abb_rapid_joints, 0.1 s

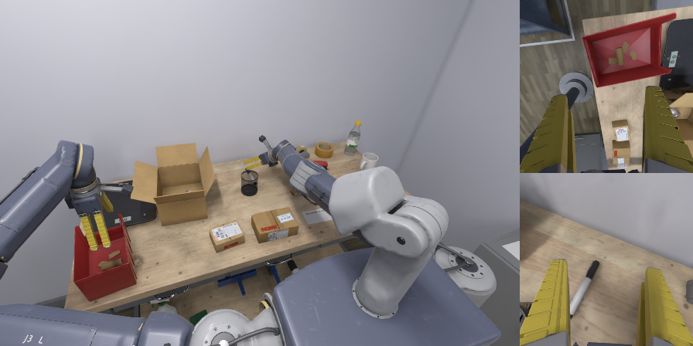R joints 88 -19 122 37 104 44 -82, 956 -91 81, 70 32 -64, 41 -91 0, 110. L joints 102 75 -86 107 -131 131 -101, 480 507 258, 0 0 -100, 100 8 0, 110. Camera -131 252 870, 75 -25 -61, -28 -96 5
T_ROB_R: MoveAbsJ [87.9,-19.4,121.7,37.4,104.4,43.6,-82.4], vmax, fine, tool0;
T_ROB_R: g_MoveTo 110.2;
T_ROB_L: MoveAbsJ [102.1,75.1,-85.8,106.7,-130.5,131.3,-100.6], vmax, fine, tool0;
T_ROB_L: g_MoveTo 109.9;

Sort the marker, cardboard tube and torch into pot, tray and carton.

T_ROB_R: MoveAbsJ [87.0,-18.8,123.8,36.3,103.9,41.8,-82.8], vmax, fine, tool0;
